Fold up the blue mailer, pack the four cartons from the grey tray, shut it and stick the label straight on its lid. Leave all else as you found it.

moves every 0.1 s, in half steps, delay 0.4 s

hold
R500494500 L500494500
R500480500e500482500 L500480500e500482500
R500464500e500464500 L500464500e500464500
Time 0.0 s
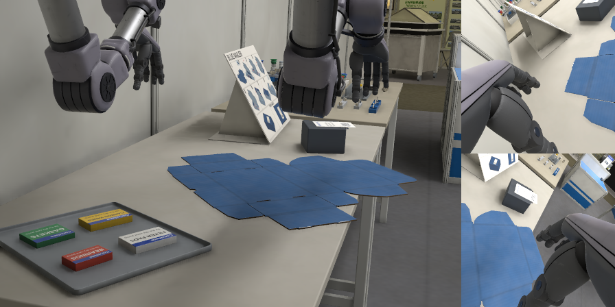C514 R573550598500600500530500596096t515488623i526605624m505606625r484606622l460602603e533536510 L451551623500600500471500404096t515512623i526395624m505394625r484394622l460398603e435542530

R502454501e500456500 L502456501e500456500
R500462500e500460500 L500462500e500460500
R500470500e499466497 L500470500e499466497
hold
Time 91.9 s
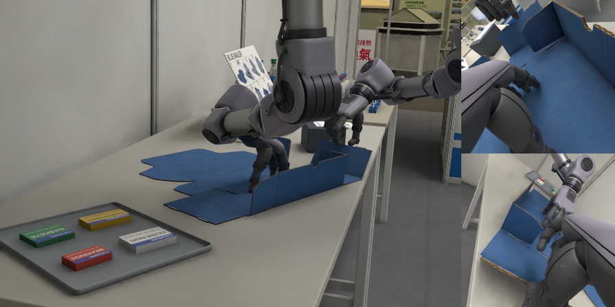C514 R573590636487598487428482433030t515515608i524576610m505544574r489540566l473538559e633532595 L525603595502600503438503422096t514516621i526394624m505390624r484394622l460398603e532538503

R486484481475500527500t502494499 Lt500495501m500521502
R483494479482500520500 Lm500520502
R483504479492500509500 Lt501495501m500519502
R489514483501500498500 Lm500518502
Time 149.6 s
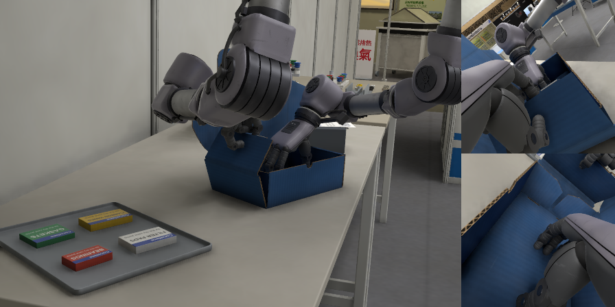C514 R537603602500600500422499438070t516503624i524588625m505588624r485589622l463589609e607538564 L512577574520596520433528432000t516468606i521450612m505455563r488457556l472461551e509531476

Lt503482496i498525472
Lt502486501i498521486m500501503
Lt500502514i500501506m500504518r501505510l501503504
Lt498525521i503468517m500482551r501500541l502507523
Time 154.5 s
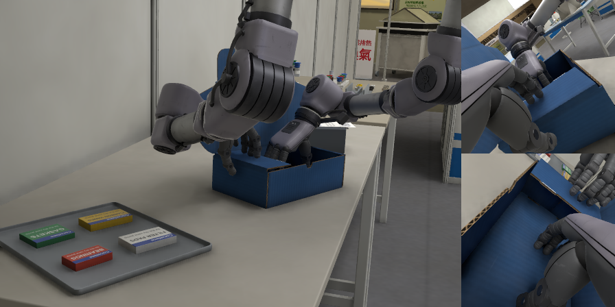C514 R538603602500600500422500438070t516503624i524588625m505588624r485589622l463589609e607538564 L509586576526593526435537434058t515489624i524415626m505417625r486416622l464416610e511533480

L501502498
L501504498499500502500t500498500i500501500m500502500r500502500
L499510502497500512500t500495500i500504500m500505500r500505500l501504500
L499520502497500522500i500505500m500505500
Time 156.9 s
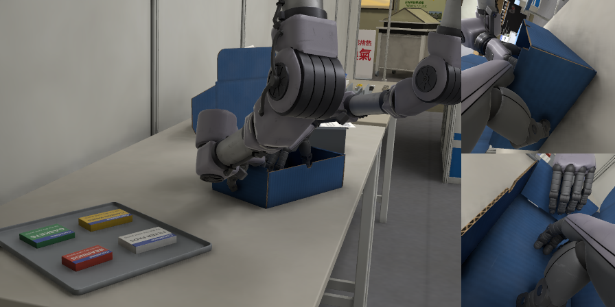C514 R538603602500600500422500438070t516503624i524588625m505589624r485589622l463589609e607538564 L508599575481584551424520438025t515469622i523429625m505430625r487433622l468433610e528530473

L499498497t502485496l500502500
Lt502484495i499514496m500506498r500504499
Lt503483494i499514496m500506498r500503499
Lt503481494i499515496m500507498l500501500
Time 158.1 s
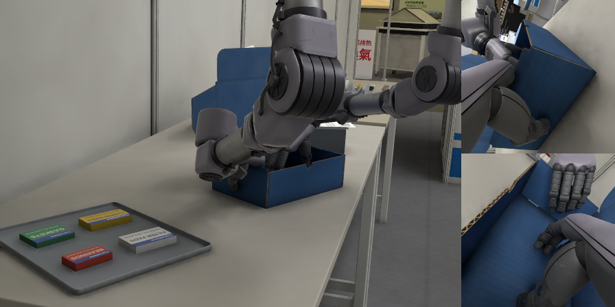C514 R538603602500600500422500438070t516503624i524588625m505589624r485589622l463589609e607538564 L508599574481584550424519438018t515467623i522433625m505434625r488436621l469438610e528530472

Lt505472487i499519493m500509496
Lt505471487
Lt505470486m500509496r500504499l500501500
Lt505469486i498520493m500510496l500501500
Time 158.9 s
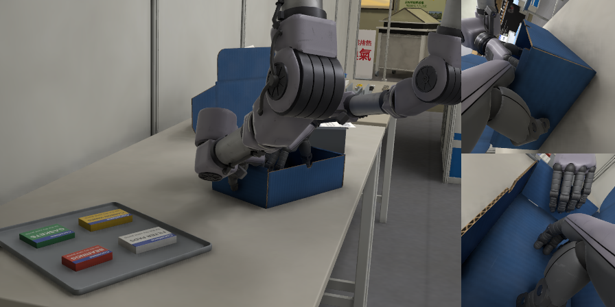C514 R538603602500600500422500438070t516503624i524588625m505589624r485589622l463589609e607538564 L508599574481584550424519438016t515466623i522435625m505436625r488437621l469439609e528530472

hold
Li498520492m500510495r500505498l500503499
hold
hold
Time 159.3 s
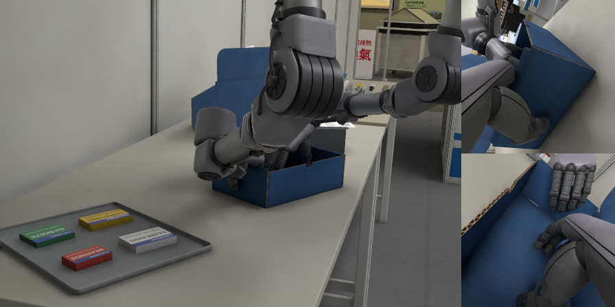C514 R538603602499600500421499438070t516503624i524588625m505589624r485589622l463589609e607538564 L507598574481584550424519438014t515465623i522436625m505436625r488437622l469439609e527530472

hold
Ll499502500
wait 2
L499490497
L499486497
Lr500504499l500503499
L498490496
hold
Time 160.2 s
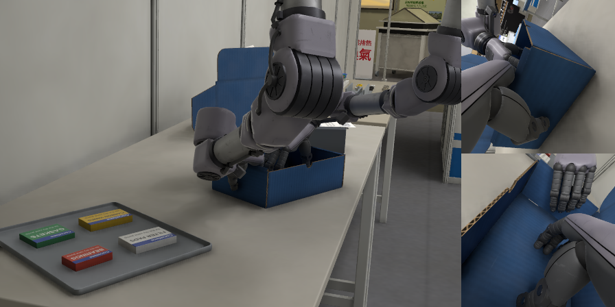C514 R538603602499600500421499438070t516503624i524588625m505589624r485589622l463589609e607538564 L507598574481584550423519439013t515465623i522436625m505437625r488438621l469439609e527530472

Lt505466483i498522491m500512495r500505499l499502500
hold
hold
Lr500506498l500503499
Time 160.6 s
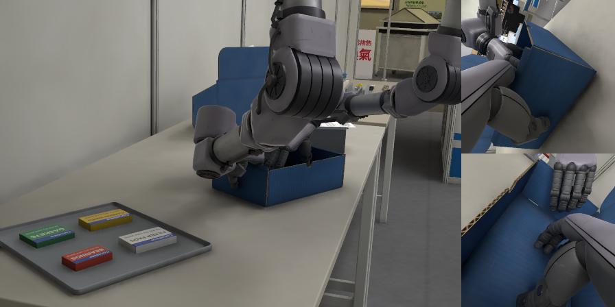C514 R538602602499600499421498438070t516503624i524588625m505589624r485589622l463589609e607538564 L507598574481584550423519439013t516465623i522436625m505437625r488437622l469439609e527530472

hold
hold
L498506496t502482494i499511497m500506498r500503499l500502500
L498518496t500499500i500499500m500500501r500499500l500500501
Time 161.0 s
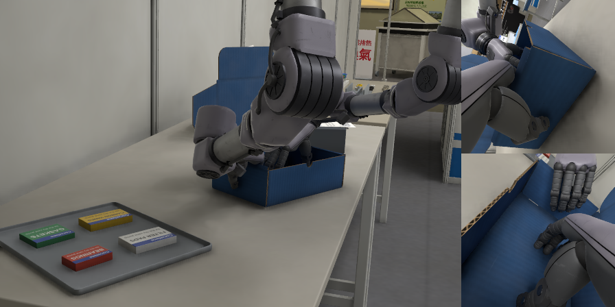C514 R538602602499600499421498438070t516503624i524588625m505589624r485589622l463589609e607538564 L507598574481584550423519439012t515465623i522437625m505438625r488438622l469439609e527530472

L499520497i500501500m500501500r500501500
R509522497 L499526497i500501500m500501500r500501500l500501500
R511492498 L501528496
R512454500 L502530494t501498500l501504499
R508422505t500499500 L502534494t501493498i500505498m500503499r500503499l501503499
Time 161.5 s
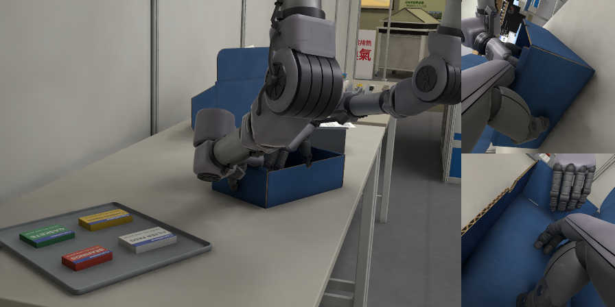C514 R537603602499600500421499438070t516503624i524588625m505589624r485589622l463589609e607538564 L507599574481584551424520439013t515465623i522437625m505437625r488438622l469438610e527530473

R510414511 L502536494t502487497i499507498m500504499
R516416513 L503530495m500503499r500502499l500501500
R521422516 L505530496
R517450514 Lt502492498m500501500
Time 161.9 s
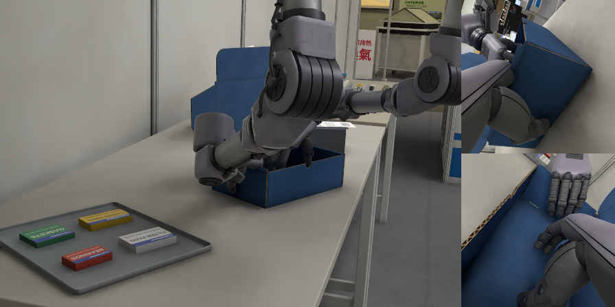C514 R539598602500600500421500438068t515505624i524589625m505589625r485589622l463589609e608538563 L507600575482584551424521438015t514467624i522437626m505437625r488438622l469438610e527531474

R511482509t499494500 L507528497t502496499i500501500
Lt502497499i500499500r500499500
Rt499494500 Lt502499500i500498501m500499501
Rt499494499 Lt501499500
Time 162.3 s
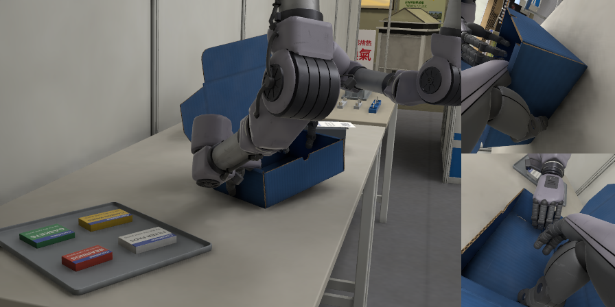C514 R541580604499600500421499438064t516509625i524589625m505589625r485589622l463589609e610538563 L506602574482585549425520438006t514462623i521442624m505441624r488440621l469441609e527531474

Rt498493499 Lt501500500i500497501r500499501
R504498501t499498499i500497500m500498500r500499500l500499500 L503526495t501500500i500496501m500499500
R508482505t500503500i499494500m500495500r500495500l501496500 L503520495
R512468510t500505500r501492500l501496500 L503514495t501500500
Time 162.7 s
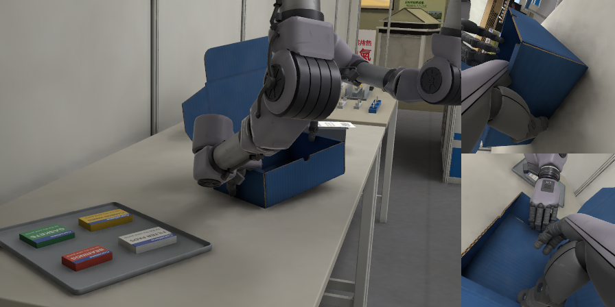C514 R542578605500600500421500438066t516507625i524589625m505589625r485589622l463589609e610538564 L506602574482585549425520437007t514464624i521443624m505441625r488440621l469441609e527531474

R511476509t500505500i499494500m500495500r500495500l500498499 L505508496r500501500
R508494505i500495500m500495500r500495500 L505502496
R518504516504496505500i500498500m500499500r500497500l500500498 L502498494
R531508532507494512500t501515498i499492499m500495499l500498499 L502496497t500502500m500499500r500499500l499496500
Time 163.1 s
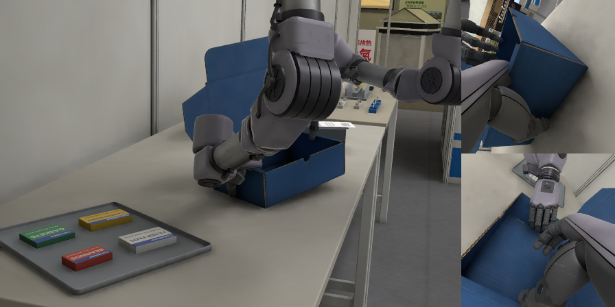C514 R542577605500600499421499438062t515509624i524586625m505587625r486588622l464586610e610538565 L506602574481585549425520437009t515465624i521442624m505440625r488439622l469441609e527531474

R542512542507496512500t500500501i500499500m500499500l500499500 Ll499497500
R539514540507496512500t500509499i500494500m500496500l500498500 Ll499497500
R521508523t499493501i500503501m500500501
Lt500496500
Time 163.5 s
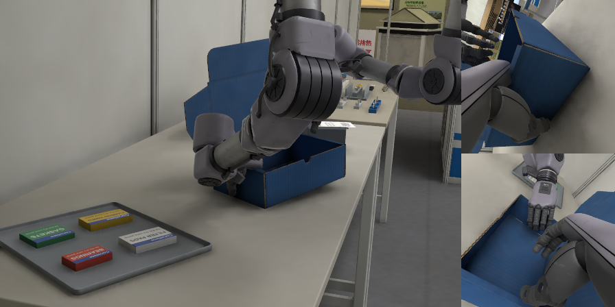C514 R545574608498600501422499437052t515514624i523580625m505581625r486581622l464583609e613538568 L507601574481585550424520438012t515467624i522439625m505440625r488440622l469441609e527531474

R500502500m500501500 Li500500501r500500499
Rt500497500 Lt500495499
hold
R500500500 Lt500495498
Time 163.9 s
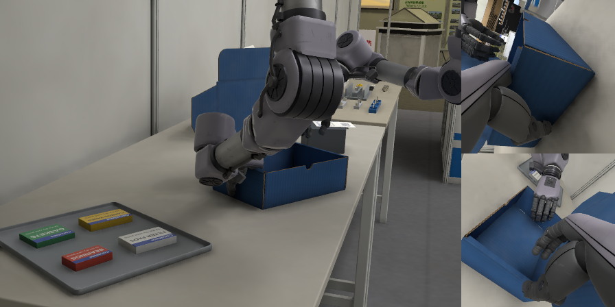C514 R552576616491599505424496435041t515521624i523576625m505578625r486580622l465580609e624538574 L507601574481584550424520438018t515471625i522439625m505438625r488438622l469437610e527531473

L500502500t500495498r500501500l500501500
L500504500t500494498i500500499m500501499
Lt500494499m500502499
Lr500501500
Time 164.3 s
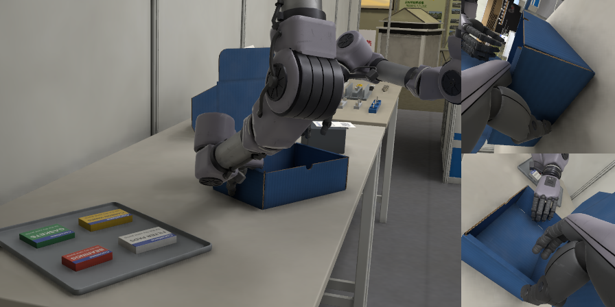C514 R552576616491599505424496435049t515515625i523579626m505579625r486580622l465580609e624538574 L507601574481584550424520438017t515470625i522438626m505438626r488437621l469437610e527531473

Lt500494499
Lm500501500r500502500
R507512490502504504500t500504500i500496500m500496500r500496500l501496500 L497502498500506500500t500493499
R516534475505512510500t500507500i499492500m500493500r501493500l502492500 L492504497500514500500
R520552470510512518500t500510500i499489500m500490500r501490500l502490500 L493504496501516498500
R514554485514504526500t500511500i499489500m500489500r501489500l502489500 Lt501494498
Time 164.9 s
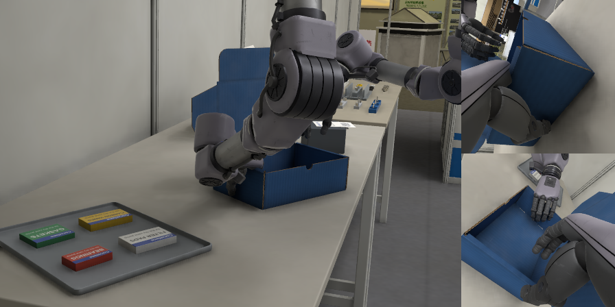C514 R552576616491599505424496435050t515514624i523579626m505579625r486580622l465580609e624538574 L507601574481584550424519438016t515469625i522438625m505439625r488438622l469437610e527531473

R510554499516498530500t500510500i499494500m500495500r500495500l501495500 L498502499
R508554503517496528500t500504500i500495500m500495500r500495500l501495500 L500502500502502501500
R504554501517494528500t500503500m500496500r500496500 Lt501496499r500500499
R503558499519494529500t501506498i500494498m500497499
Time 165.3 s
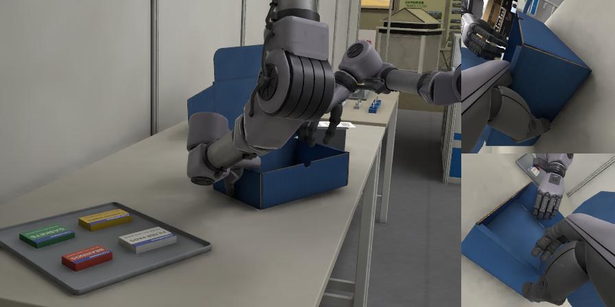C514 R554582612484598509421493439037t515520624i523572626m505573625r487574622l467573609e630538566 L506601573485585551420520444014t514467625i522438625m505439625r488439622l469438610e524531474

R503550499516498523500t502515495i499491497m500495498 L500504500
R503534499t500501500i500501500m500499500 L500508500t500496499
R500524500m500500501 L498512499
R503522499t499492502i500503501m500502501r500499500l500499500 L498516499r500500501
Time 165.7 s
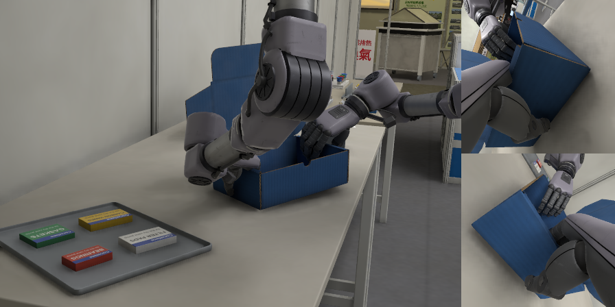C514 R555594613462590520425483435021t515528625i522564626m505565625r488566622l468566609e636536561 L506601573485585551419519445013t515467624i522438625m505439625r488439622l469438610e523531474

R504524501t500496501i500501500m500501500r500500499 L498520499
R504528501 L499522497t502494498
R504530501r500501500 L499524497m500501500
R504530501 L498526496l500500499
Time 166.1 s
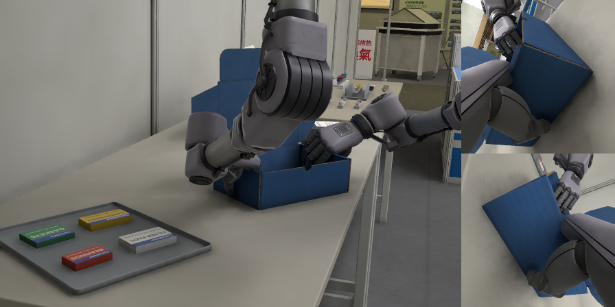C514 R555601613453585526428480434014t515534623i522563625m505563625r488564622l468565609e635536560 L506601574485585551419519444015t514468624i522438625m505439625r488438621l469437610e524531474

R504530501 L498526496t503494499
Rt500501500
hold
Lr500501499
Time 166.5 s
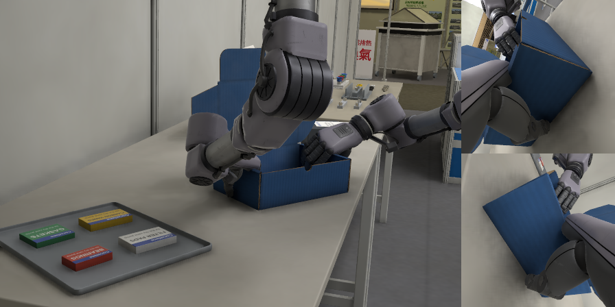C514 R555602613454586524427479435019t515530624i522564625m505564625r488564621l468564609e635536560 L506602574485585550420519443015t514468624i522438625m505439625r488438622l469437610e524531475

Lt504493499
hold
Ll500501501
R506524499t500496500i500504501m500504500r500503500l499504500 L499520494t502498500i500503500l500498501
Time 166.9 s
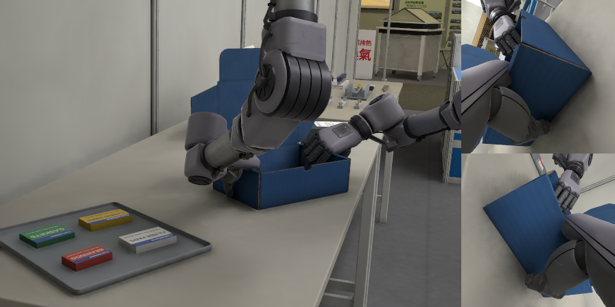C514 R555602613455586523427479435018t515530624i522564625m505564625r488564622l468564609e635537560 L506602574485586549420519443015t514468624i522438625m505439625r488438622l469437609e524531475

R506514499t500494500i501507501m500506500r500505500l499506500 L502510494t501500500i500504500
R507504493508500505500i501507500 L502504494i500504500
R510494481507506504500i500505500 L501500496t501491498i500503499m500503499l500502500
R511478476500508500500r500501500 L499498494t503475491i499510496m500506497r500502499
R503458485492506490500i500501500 Lt505463483i499516493m500510496r500504499l500503499
R496448499487504480500i500498499 Lt505462480i499517492m500510495r500505498l500504499
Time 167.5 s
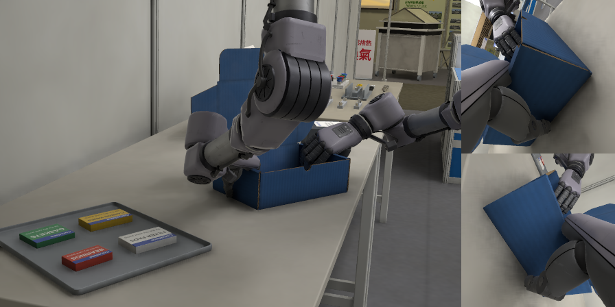C514 R555602613455586524426480435027t515527624i522569626m505568625r487568622l467568609e635537560 L506602574485586549420518443015t514469625i522440626m505439626r488438621l468435610e523532475

R496450502484504477500 Lt505466482m500510496l500506499
R497452501484504477500i500498500 Li499516493l500503499
R496456499483504475500 Lr500503499l500503499
R494458501483504475500 Ll500503499
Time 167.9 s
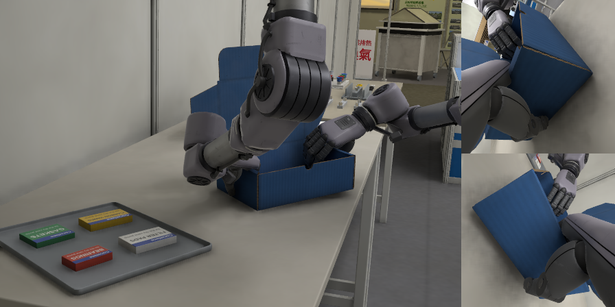C514 R557597609460588525423482439031t515525624i523572626m505569625r487569622l467570609e638536556 L506601573485585550419519445004t515462623i521444624m505442624r488439621l468436610e523531474

R494460501482504476500 Ll499502500
R510464507482502484500 L502502501
R534470517478496497500
R553476528476492508500 L511502502503496499500m500510495l499503500
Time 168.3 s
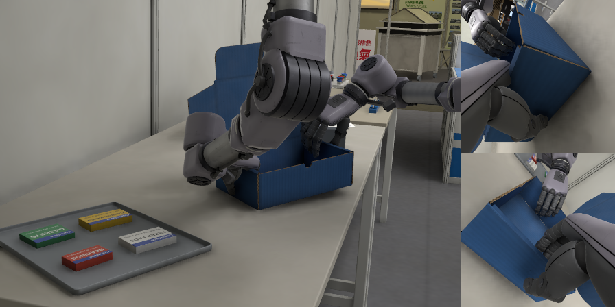C514 R556585609480597514418491444030t515525624i523570626m505570625r487569622l467570609e636536559 L506601573486585551419519445004t515462623i521444624m505442624r488440621l469438609e523531474

R560480532476492511500 L523502505503488499500
R557484540479492510500 L530502505502484501500l499504499
R551490553486490510500 L533502505502484501500l499504499
R547494564492490509500 L523500505502488501500l499504499
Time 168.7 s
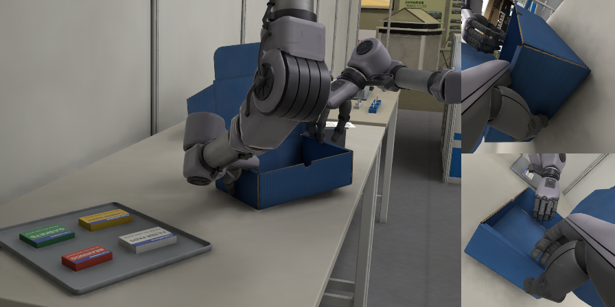C514 R561578611488599499417489445030t515525624i523570626m505570625r487569622l467570609e635537568 L506601573485585551419519445004t515462623i521444624m505442624r488440621l469438609e523531474

R547494564492490509500 L511500502l499503500
R545494563493490510500 L502502501503498499500r500503499l499503500
R545496566495490508500 L500502500l499503500
R535496549496492507500 Ll499504499
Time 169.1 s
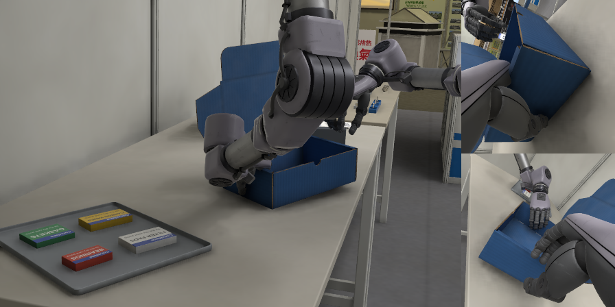C514 R572574621480597485423475441030t515525624i523570626m505570625r487569622l467570609e645533582 L512601574480585549425519436004t515462623i521444624m505442624r488440621l469438609e531530474

R516498523 Ll499504499
Li499515493l499504499
Lr500503499l499503499
Lm500510495r500503499l498503499
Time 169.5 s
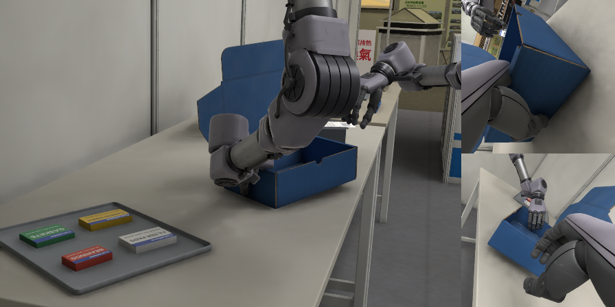C514 R582572635475594478430466438030t515525624i523570626m505570625r487569622l467570609e647528595 L512601574479585549426519435004t515462623i521444624m505442624r488440621l469439609e533530474

Ll498502500 B500499503
Lt505467483l498502500 B501495513
Ll498502500 B503490528
Ll498503499 B504485542
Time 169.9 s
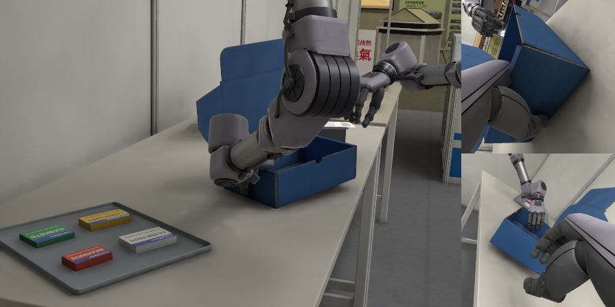C514 R583572636474594477430466437030t515525624i523570626m505570625r487569622l467570609e647527597 L512601574479585549426519435004t515462623i521444624m505442624r488440621l469439609e533530474

Lm500511495l498503499 B505481554
Ll498503500 B506478562
Lr500503499l498501500 B507476567
Ll498501500 B508475571
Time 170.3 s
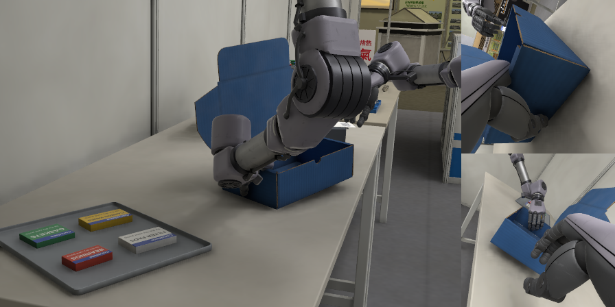C514 R579572638476594476434466433030t515525624i523570626m505570625r487569622l467570609e645527602 L512601573477585548430519431003t515462623i521444624m505442624r488440621l469439609e537530474

Lm500511494l498503499 B508475574
Ll498502500 B507476569
Lt505468483r500504499l497502500 B507478563
Ll497501500 B506481555
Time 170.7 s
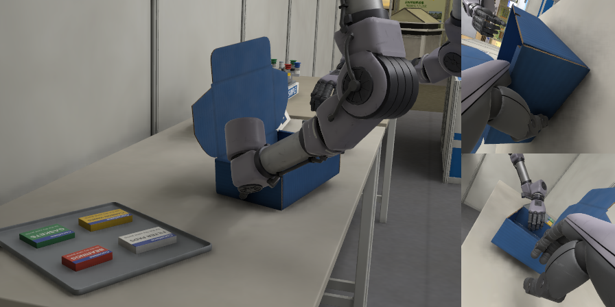C514 R567572644480594472446466423030t515525624i523570626m505570625r487569622l467570609e637527620 L511601568469585543443520420003t515462623i521444624m505443624r488441621l469439609e554530475

Ll497502500 B504485544
Ll497502499 B502489530
Ll497502500 B501494517
Ll497502500
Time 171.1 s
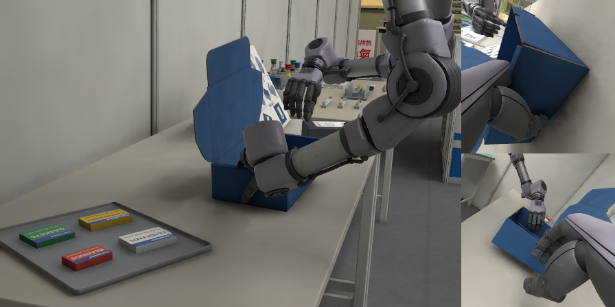C514 R550572648487594468463466413030t515525624i523570626m505570625r487569622l467570609e623527640 L512601562461585536461520410003t515462623i521444624m505443624r488441621l469439609e573530480

Ll497501500
Lt504468483l497502500
Lr500504499l497502500
Ll496502500
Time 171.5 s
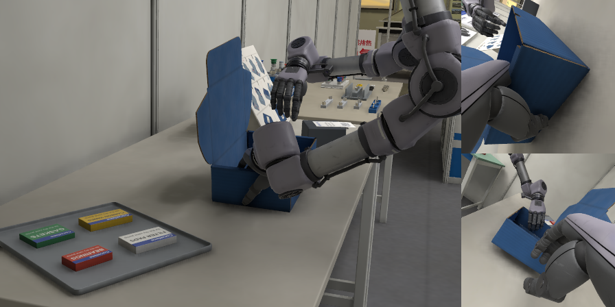C514 R542572649490594467472466410030t515525624i523570626m505570625r487569622l467570609e616527648 L512601560457585532470520407003t515462623i521444624m505443624r488441621l469440609e582530484

Ll496502500
Ll496502499
Lr500505498l496502500
Ll496502500
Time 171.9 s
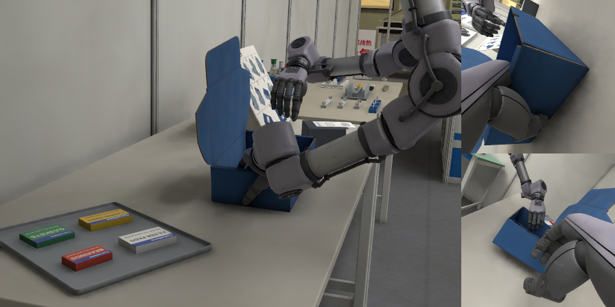C514 R542572649490594467472466410030t515525624i523570626m505570625r487569622l467570609e616527648 L512601560457585531470520407003t515462623i521444624m505443624r488442621l469440609e582530484

Ll496501500
L502500501497500501500i499515494l496502500
L501502503491500503500l496502500
L499504504488500507500l496501500
L499504504488500507500m500511494l496502500
L501506503490500505500l496502499
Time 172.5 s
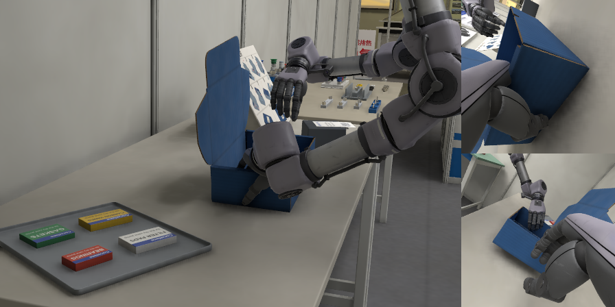C514 R542572649490594467472466410030t515525624i523570626m505570625r487569622l467570609e616527648 L512601560457585531470520407003t515462623i521444624m505443624r488442621l469440609e582530484

Ll495502500
Ll495501500
Ll495501500
Lt504468484l495501500
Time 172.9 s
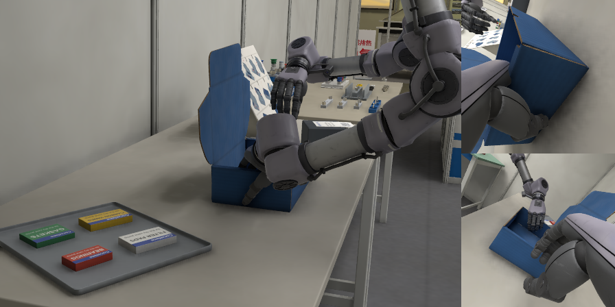C514 R542572649490594467472466410030t515525624i523570626m505570625r487569622l467570609e616527648 L512602560455586523470509405003t515462623i521444624m505443624r488442621l469440609e582530484

Lt502483493i500508497m500506497r500502499l498501500
Lt500500499i500501500m500501500r500501500
Lt500501500i500499500m500499500r500499500l500499500
hold
Lt500499500i500499500m500499500r500498500l500498500
Lt500500499i500499500m500499500l500498500
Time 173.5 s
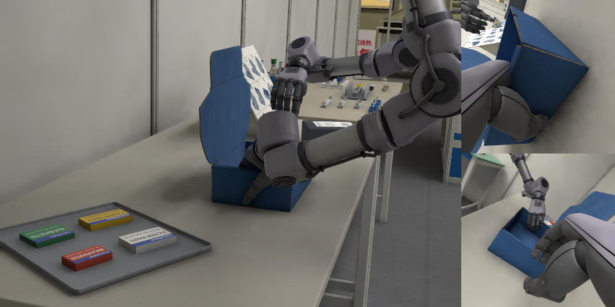C514 R542572649490594467472466410030t515525624i523570626m505570625r487569622l467570609e616527648 L512602560455586522470508405004t515462623i521444624m505443624r488442621l469440609e583530485

Lt500504500i501495500m500495500r500495500l499495500
Lt500511500i501489500m500489500r499491500l498492500
Lt500515501i501485501m500487501r499489501l498490501
Lt500514501i501486501m500487501r499488501l498488500
Lt500511501i501489501m500488501r499488501l498490500
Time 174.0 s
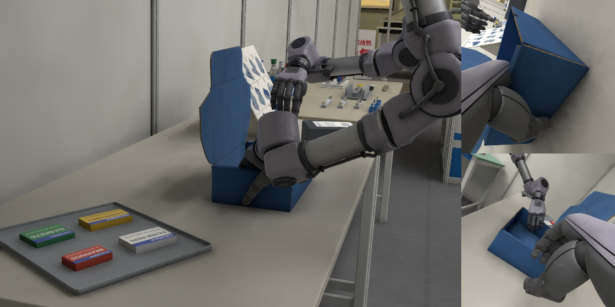C514 R542572649490594467472466410030t515525624i523570626m505570625r487569622l467570609e616527648 L512602560455586522470508405008t515465624i521442625m505441624r488440621l469438609e583530485

Lt500510500i501490500m500489500r499488500l498488500
Lt500511500i501490500m500489500r499488500l498489500
Lt500512500i501489500m500489500r499488500l498491500
Lt500512500i501489500m500489500r499489500l498493499
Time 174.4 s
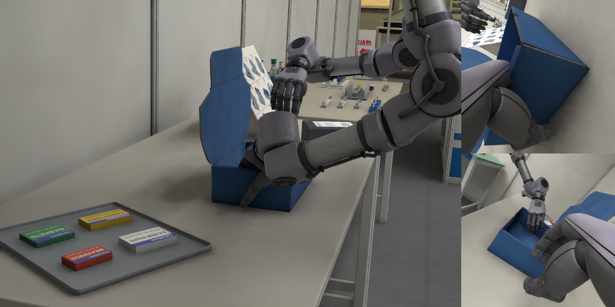C514 R542572649490594467472466410030t515525624i523570626m505570625r487569622l467570609e616527648 L512602560455586522470508405031t515476624i523430625m505430625r487430621l467429609e583530485

Lt500508500i501493500m500493500r499493500l499497499
Lm500497500r500498500l499497499
hold
hold
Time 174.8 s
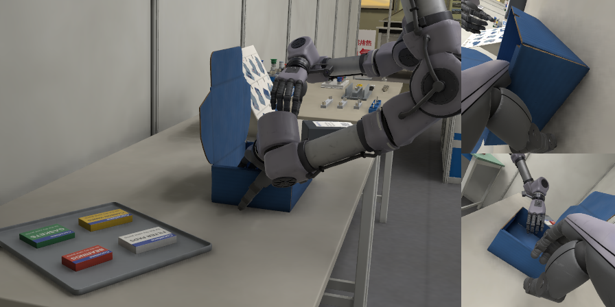C514 R542572649490594467472466410030t515525624i523570626m505570625r487569622l467570609e616527648 L512602560455586522470508405061t515491624i524415626m505414625r486414622l464413609e583530485

hold
L499500497
L499494497
L500476500499502494500
L498452503499502480500
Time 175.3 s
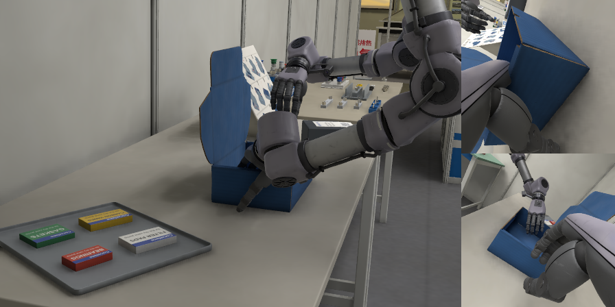C514 R542572649490594467472466410030t515525624i523570626m505570625r487569622l467570609e616527648 L512602560455586522470508405076t515499624i525408626m505408625r485408622l462408608e583530485

L495438504494500470500
L496438502489500466500
L498444506486498467500
L498446511483496467500
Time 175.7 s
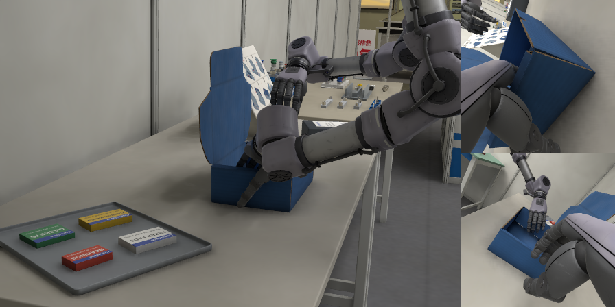C514 R542572649490594467472466410030t515525624i523570626m505570625r487569622l467570609e616527648 L513598560458588521470509405076t515499624i525408626m505408625r485408622l462408608e582530484

L505456529484494470500
L515468560486494474500
L523490582487494480500
L523516585489494483500
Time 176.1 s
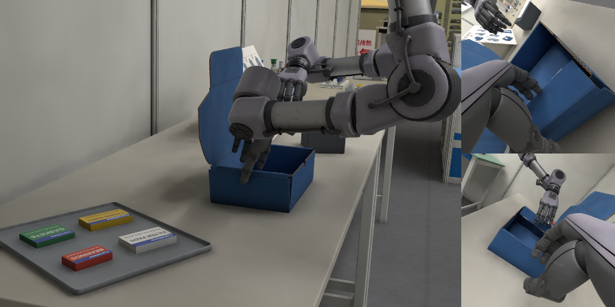C514 R542572648490594467472466410030t515525624i523570626m505570625r487569622l467570609e616527648 L513585561480597513473507404076t515499624i525408626m505408625r485408622l462408608e573532481

L517548561
L508578532498500496500
L509608508t499490501
L503500502506500499500t497488502i500497500m500496500r500496500l499498499
